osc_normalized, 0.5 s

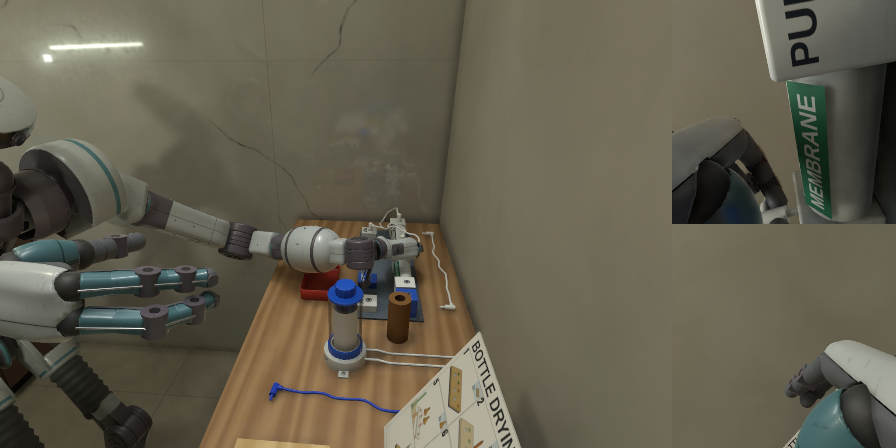R 685 -141 511, 32 93 -21, 95 -32 1, 119, tips 21 -14 152, 30 130 154, 6 130 155. L 776 737 88, -15 92 -36, -96 -23 -18, 0, tips 22 -43 133, 27 -71 136, 9 -56 78. Base. Camera 984 -397 724, -33 84 -44, 93 37 -1

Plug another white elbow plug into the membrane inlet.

[0.000, 0.000, 0.000, 0.000, 0.000, 0.000, -1.00, 0.000, 0.000, 0.000, 0.000, 0.000, 0.000, 0.000, 0.000, 0.000, 0.007, -0.042, -0.016, 0.000, 0.000, 0.000, 1.00, 0.009, -0.063, -0.037, 0.015, 0.057, -0.037, 0.000, 0.000, 0.000, 0.000, 0.000, 0.000]
